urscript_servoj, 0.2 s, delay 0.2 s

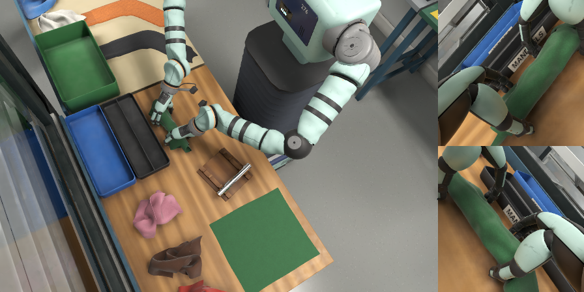R joints 72 33 -94 80 41 -41 89, 549 -31 815, 5 11 -99, 92 37 8, 59, tips 12 3 104, 18 75 105, 3 75 105. L joints 55 35 -71 86 39 -59 86, 543 72 814, 6 -10 -99, -98 18 -8, 65, tips 12 0 104, 17 -78 105, 4 -78 105. Torso joints 292. Base. Camera 751 552 1938, -27 -31 -91, -87 49 8
servoj([1.2571, 0.5673, -1.6405, 1.3950, 0.7178, -0.7175, 1.5595]) # right
rq_move(68) # right
set_thumb([0.012, 0.003, 0.104]) # right
set_index([0.018, 0.075, 0.105]) # right
set_middle([0.003, 0.075, 0.105]) # right
servoj([0.9621, 0.6152, -1.2431, 1.5029, 0.6859, -1.0315, 1.5040]) # left
rq_move(48) # left
set_thumb([0.012, 0.000, 0.104]) # left
set_index([0.017, -0.078, 0.105]) # left
set_middle([0.004, -0.078, 0.105]) # left
set_torso([0.292])
set_base([0.000, 0.000, 0.0000])

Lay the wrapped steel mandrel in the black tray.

servoj([1.2533, 0.5673, -1.6403, 1.3926, 0.7130, -0.7145, 1.5596]) # right
rq_move(133) # right
set_thumb([0.013, 0.019, 0.104]) # right
set_index([0.018, 0.065, 0.105]) # right
set_middle([0.003, 0.070, 0.105]) # right
servoj([0.9560, 0.6169, -1.2428, 1.5067, 0.6783, -1.0311, 1.5078]) # left
rq_move(116) # left
set_thumb([0.013, -0.017, 0.104]) # left
set_index([0.017, -0.067, 0.106]) # left
set_middle([0.004, -0.072, 0.105]) # left
